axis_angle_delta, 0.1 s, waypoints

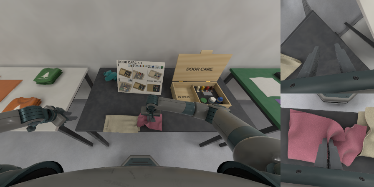R 452 -69 17, 0 0 -100, 9 100 0, 3. L 426 464 141, 42 0 -91, 53 82 24, 42. Base. Head 0 52. Camera 130 2 770, 61 0 -79, 0 -100 0

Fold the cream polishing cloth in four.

right position: 0.1 1.9 3.0; rotation: -0.16 0.81 -0.57 0.3; gripper: 0.4
left position: -0.1 -0.1 0.0; rotation: 0.56 -0.82 0.13 0.5
base: 0.0 0.0 0.0
head: 0.2 0.0
